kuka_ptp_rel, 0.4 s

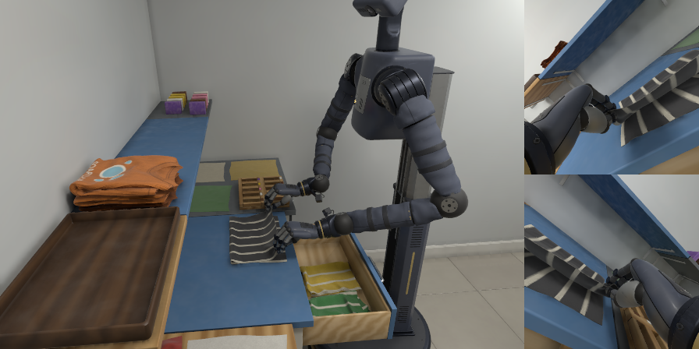R joints 18 23 -84 92 -61 -69 103, 439 -23 851, 64 4 -77, 76 10 64, 0, tips 17 48 122, 25 55 126, 4 53 124, -12 49 122, -27 51 109. L joints -27 22 -17 102 -92 -24 108, 415 237 851, 64 5 -77, -77 0 -64, 0, tips 15 -48 121, 23 -55 126, 4 -52 124, -13 -48 122, -27 -51 109. Torso joints 845. Base. Camera 468 1232 1556, 0 -91 -41, -100 1 -2

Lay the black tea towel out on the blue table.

R: PTP_REL {A1 -1.98, A2 -1.48, A3 -1.11, A4 -4.79, A5 -5.31, A6 -1.28, A7 5.47}
L: PTP_REL {A1 0.54, A2 1.88, A3 -4.46, A4 -4.44, A5 -9.30, A6 -6.30, A7 11.69}
